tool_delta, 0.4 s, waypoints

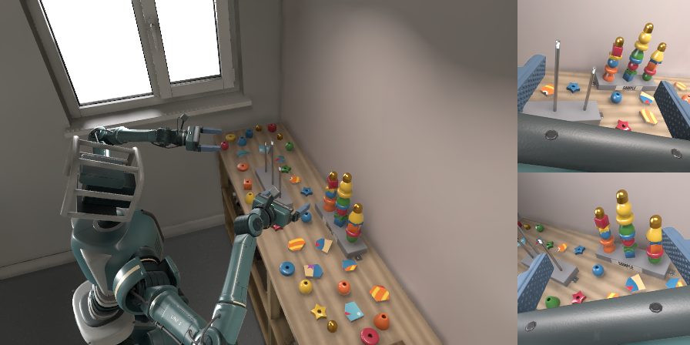R 74 764 818, 57 27 77, 80 0 -60, 110. L -182 803 1208, 99 13 5, 5 0 -100, 110. Base. Camera 1166, -2 63 78, 100 3 0

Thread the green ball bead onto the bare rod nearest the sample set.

R500500500 L500500500 B546558459
